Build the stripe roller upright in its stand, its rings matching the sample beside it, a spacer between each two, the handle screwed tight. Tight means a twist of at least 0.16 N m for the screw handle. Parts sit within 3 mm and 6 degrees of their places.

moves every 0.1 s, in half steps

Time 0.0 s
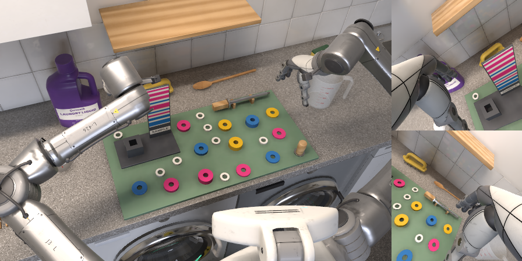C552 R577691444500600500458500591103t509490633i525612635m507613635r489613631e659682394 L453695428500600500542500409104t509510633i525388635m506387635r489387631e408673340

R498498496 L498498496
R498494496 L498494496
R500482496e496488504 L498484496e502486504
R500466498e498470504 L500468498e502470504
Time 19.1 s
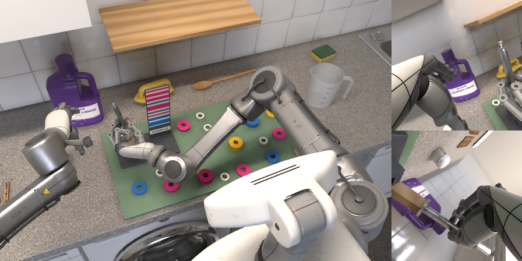C552 R451713425464482592407517467010t516538634i526565635m507564635r489547560e557671422 L422703409512591540535534413104t509510633i525388635m506387635r489387631e386676286

Rt498519493
Rt498519493
R503500499t498519493
R503504499503498499500t498519493
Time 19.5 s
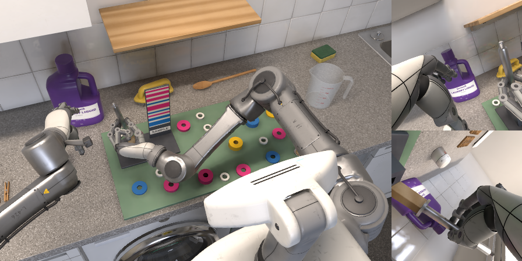C552 R451714425464481591407517467010t516538634i526565635m507564635r489547560e557672422 L422703409512591540535534413104t509510633i525388635m506387635r489387631e386676286

R504506502506496496500t498519493
R505506504506496496500t498519493
R505506504504496497500t498519493
R504506500t498519493
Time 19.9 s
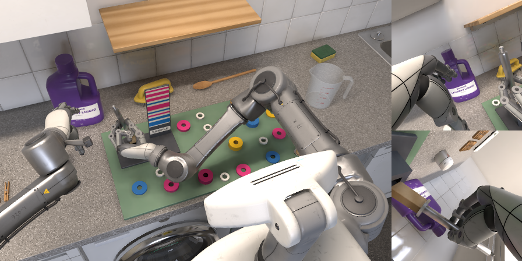C552 R451716426461479590409521465010t516538634i526565635m507564635r489547560e558672422 L422703409512591540535534413104t509510633i525388635m506387635r489387631e386676286

R503504495t498519493
R501502489t497519493
R500498491496500503500t497519493
R504494500489500504500t497519493
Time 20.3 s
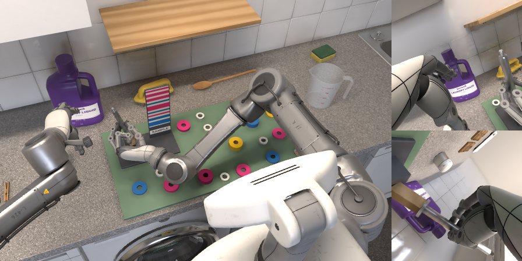C552 R450716425461480590409520465010t516538634i526564635m507564635r489547560e557673422 L422703409512591540535534413104t509510633i525388635m506387635r489387631e386676286

R511492514481500507500t497519493
R515492525475500510500t497519493e527498508
R516494532473500511500t497519493
R514498531475500510500t497519493
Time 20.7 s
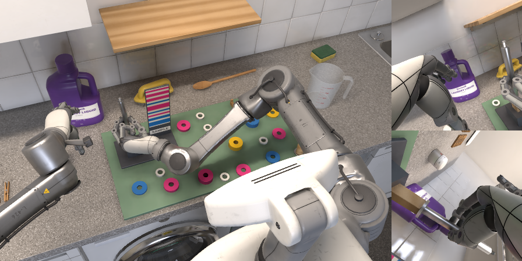C552 R453716431462495592408506462010t516538634i526564635m507564635r489547560e563673424 L422703409512591540534534413104t509510633i525388635m506387635r489387631e386676286

R512502521483500508500t497519493
R507500510t497519493
Rt497519493
Rt497519493
R504496497t497519493
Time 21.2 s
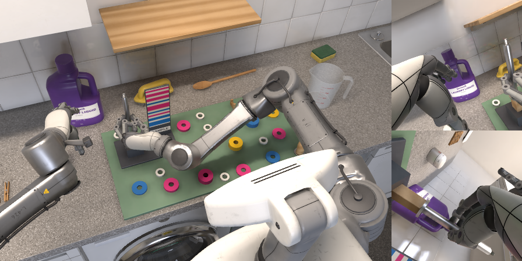C552 R453717433462499593407502462010t516538634i526564635m507564635r489547560e567674424 L422703409512591540535534413104t509510633i525388635m506387635r489387631e386676286

Rt497519493
R504498500t497519493
R504514502t497519493
R505532504t497519493
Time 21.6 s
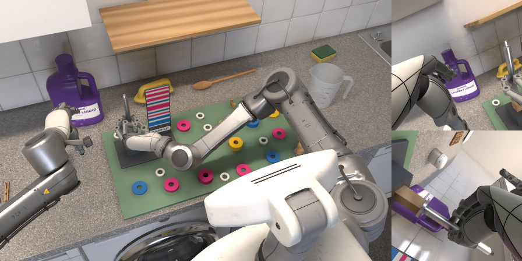C552 R454719433462498593407502462010t516538634i526564635m507564635r489547560e567675424 L422703409512591540535534413104t509510633i525388635m506387635r489387631e386676286

R504540502t497519493e495530496
R504534500t496519493e489520495
R504520497t496519493e493514497
Rt496519493
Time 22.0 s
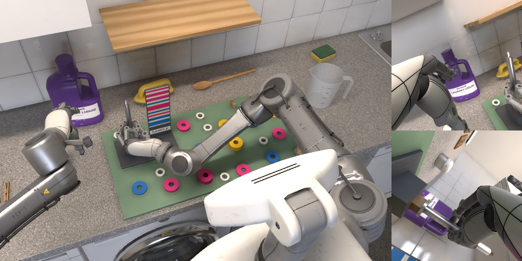C552 R454726433462498593407502462010t516538634i526564635m507564635r489547560e566680423 L422703409512591540535534413104t509510633i525388635m506387635r489387631e386676286

R503500499t496519493
Rt496519493
Rt496519493
Rt496519493
Rt497514495i499493498m500493497
R504500497t499505499i500498499m500498499
Rt500499500i500501500m500501500
hold
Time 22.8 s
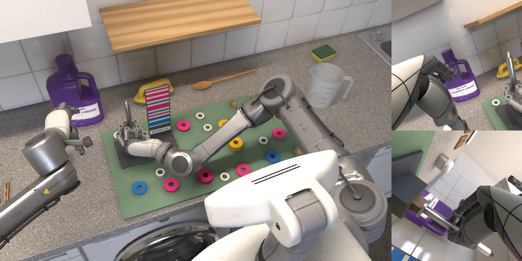C552 R454726433462498593407502462012t516536634i526565635m507565635r489547560e566680423 L422703409512591540535534413104t509510633i525388635m506387635r489387631e386676286

R504498495t500501500
R514490476t500501500
R522482453t500499500i500502500m500502500
R525478446t499494499i500506500m500506500r500499502e502496501
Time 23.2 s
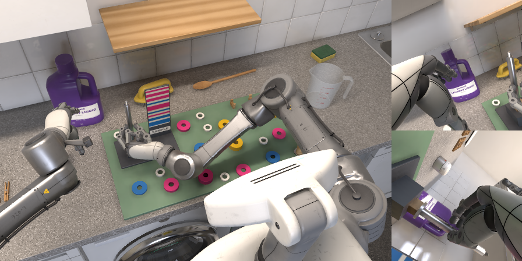C552 R455725430462499593407502462013t516536635i526566635m507566635r489547560e567680424 L422703409513591540535534413104t509510633i525388635m506387635r489387631e386676286

R523480451t499491499i500510500m500509500r500497506e497490501
R514486469t498489500i500511500m500510500r500497507
Rt498489500i500511500m500511500r500498507
Rt498489500i500511500m500511500r500499505
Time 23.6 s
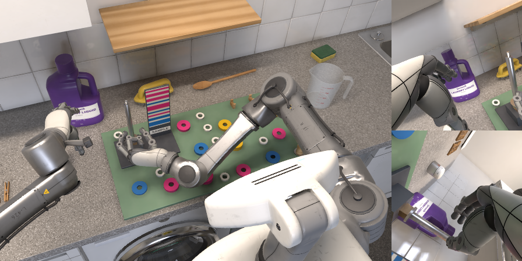C552 R459722422462499592408502462035t514526634i526577635m507576635r489544566e566679424 L422703409512591541535534413104t509510633i525388635m506387635r489387631e386676286

Rt498489500i500511500m500511500r500500504
Ri500507500
Ri500503500r500500501
hold
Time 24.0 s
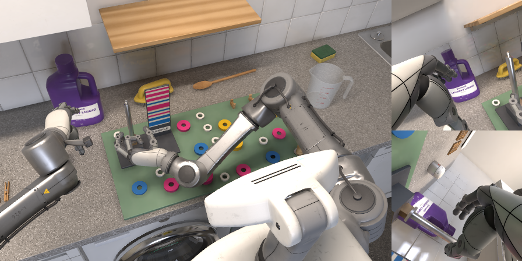C552 R459722422462498593407502462059t512513634i526589635m507589635r489544571e566679424 L422703409512591540535534413104t509510633i525388635m506387635r489387631e386676286

hold
Rt499496500i498505501m499491497
Rt498488501i495514502m498475484
Rt497481500i494519500m499461460
Rt497482498i493515498m501471454
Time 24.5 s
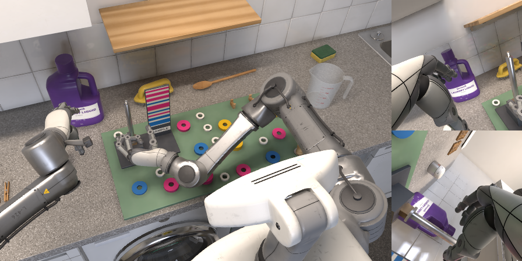C552 R459722422462498593407502462065t510501635i521604637m505561616r489543571e566679424 L422703409512591540535534413104t509510633i525388635m506387635r489387631e386676286

Ri495508498m501486469
Rm501497488
Rm500499494
Ri500502499m500500495
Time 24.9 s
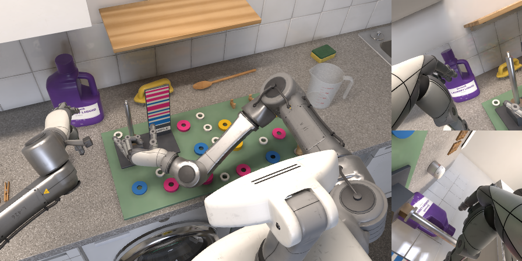C552 R459722422462498593407502462071t509490633i516610635m507547584r489543571e566679424 L422703409512591540535534413104t509510633i525388635m506387635r489387631e386676286

R508500502496502503500t501505501i500498501
R519500507490504507500t501509501i500495500
R532502513481508511500t502511501i500493500
R542504518475512515500t502511500i500491499
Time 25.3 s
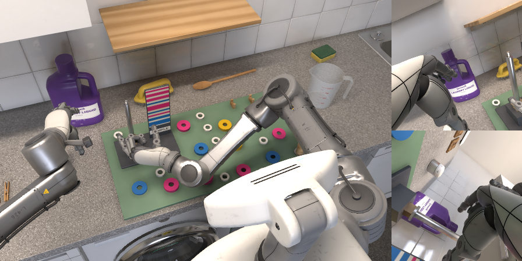C552 R461723423464502593407498464062t510497634i516605636m506547580r489543571e570681424 L422703409513591540535534413104t509510633i525388635m506387635r489387631e386676286

R550506521474514519500t502510498i500490499e545526503
R551504524473516520500t502510495i500490496e546526502
R549504523471516520500t501506496e548526501
R551506524471516520500t501505495i500495495e548520501
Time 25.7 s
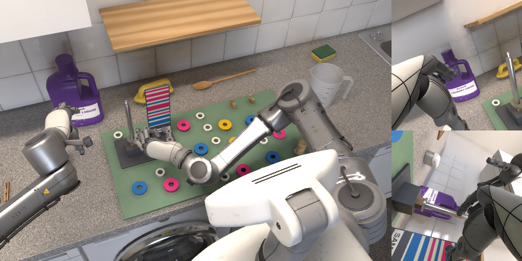C552 R471725428473517595405479477042t512511631i516591633m506547580r489543571e580686425 L422703409512591541534534413104t509510633i525388635m506387635r489387631e386676286

R551506524471516520500t500503500i500497500
R551504524473516520500t500500499i500500499
R553506525473516520500t500501500i500499500
R552506526471514520500t500507498i500493498m500500498r500500498e551510495
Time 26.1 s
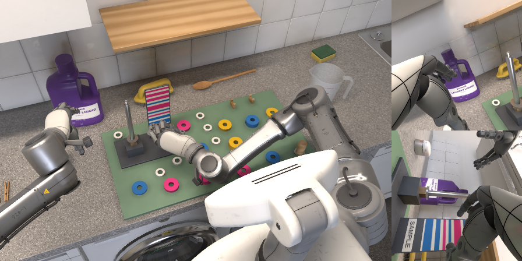C552 R483727434480536591408460496037t513514628i517588630m506547580r489543571e592691424 L422703409513591541535534413104t509510633i525388635m506387635r489387631e386676286

R550504526471514520500t500500499i500499498m501500500r500500501
R550504526472516518500t500503500i500497500m500500499r500500499
R553506525472516518500t499496500i499504499m500500501r500500501
R552506526473516520500i500502499e553504492
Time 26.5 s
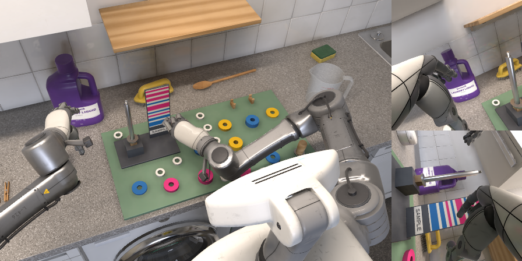C552 R493729439484553583415449516033t514516628i516585629m507547579r489543571e603692422 L422703409513591540535534413104t509510633i525388635m506387635r489387631e386676286

R553506525473516520500
R552506526471516520500i500501500
R552506526471514520500
R552506526472514518500e555494486
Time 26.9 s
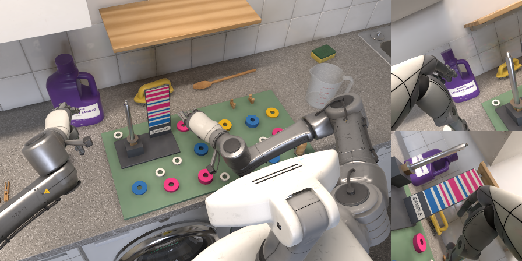C552 R504732444484567572427443537037t513514628i516588628m507547580r489543571e615693420 L422703409513591540534534413104t509510633i525388635m506387635r489387631e386676286

R554506525472516518500e551490486
R553506527471516520500e552488484
R552506526471516520500
R552506526471514520500
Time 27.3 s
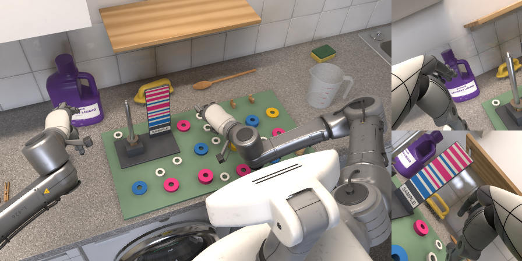C552 R515734450481579558440444557037t513514628i516588628m507547580r489543571e626691416 L423703409512591540534534413104t509510633i525388635m506387635r489387631e386676286

R553508527472514518500
R553508527472516518500e546480482
R554508525471516520500
R553506527471516520500
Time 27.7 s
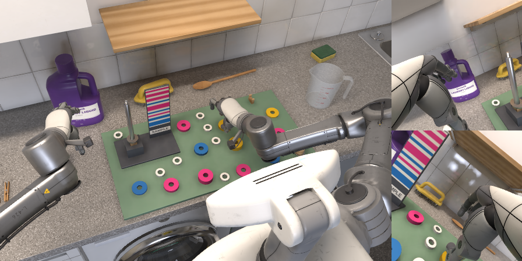C552 R524736454475586544453449572037t513514628i516588628m507547580r489543571e637687411 L423703409512591540534534413104t509510633i525388635m506387635r489387631e386676286

R553508527471516520500
R553508527471516520500
R554508525472514518500
R554508525472514518500e532478480
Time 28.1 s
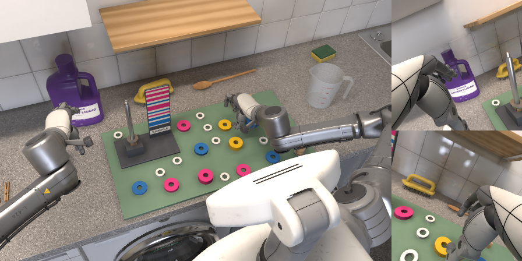C552 R537739460466590526470463588037t513514628i516588628m507547580r489543571e647683406 L423703409512591540534534413104t509510633i525388635m506387635r489387631e386676286

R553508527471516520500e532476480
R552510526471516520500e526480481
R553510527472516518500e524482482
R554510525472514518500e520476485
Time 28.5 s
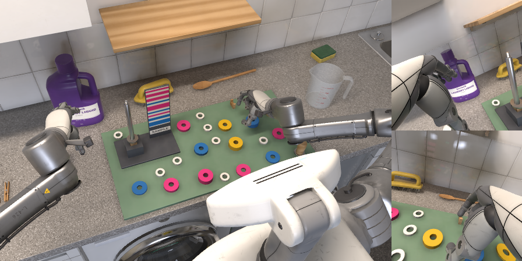C552 R547741466455589512485480597037t513514628i516588628m507547580r489543571e653679401 L423703409512591540534534413104t509510633i525388635m506387635r489387631e386676286

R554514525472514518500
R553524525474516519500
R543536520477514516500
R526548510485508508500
